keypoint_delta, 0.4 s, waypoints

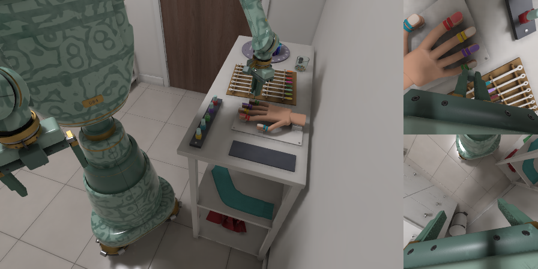R -311 427 293, 0 100 0, 81 0 59, 110. L 217 599 814, 0 100 0, -50 0 87, 15. Base. Camera 1486, 0 72 69, 100 0 0

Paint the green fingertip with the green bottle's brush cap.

R500500500 L498506498506500496498501509 B500500500
